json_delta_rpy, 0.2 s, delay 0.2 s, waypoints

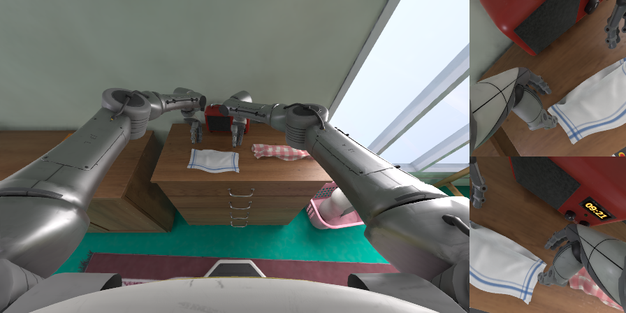R 719 3 923, -61 11 -78, 78 -9 -62, 63, tips 13 17 134, 26 92 136, 7 101 137, -11 85 132. L 740 211 924, -64 3 -77, -76 10 64, 59, tips 13 -18 134, 25 -88 136, 7 -97 137, -11 -85 131. Base. Head 0 50. Camera 138 3 1529, 63 0 -78, 0 -100 0

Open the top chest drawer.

{"right": {"position": {"x": -20.5, "y": -8.5, "z": 20.6}, "rotation": {"roll": 0.0, "pitch": -3.9, "yaw": 0.5}, "grip": 0.50, "thumb": {"thumb_x": -0.1, "thumb_y": -0.9, "thumb_z": -0.1}, "index": {"index_x": -0.7, "index_y": -7.4, "index_z": -0.1}, "middle": {"middle_x": 0.0, "middle_y": -17.0, "middle_z": -1.0}, "ring": {"ring_x": 0.0, "ring_y": -0.3, "ring_z": 0.0}}, "left": {"position": {"x": -7.4, "y": -4.9, "z": 20.8}, "rotation": {"roll": -3.0, "pitch": -1.5, "yaw": -3.0}, "grip": 0.49, "thumb": {"thumb_x": -0.3, "thumb_y": 0.0, "thumb_z": 0.4}, "index": {"index_x": 0.1, "index_y": 4.4, "index_z": -1.0}, "middle": {"middle_x": 0.0, "middle_y": 13.0, "middle_z": -2.0}, "ring": {"ring_x": 0.0, "ring_y": -0.1, "ring_z": 0.7}}, "base": {"forward": -0.7, "left": 0.2, "turn_left": 0.0}}
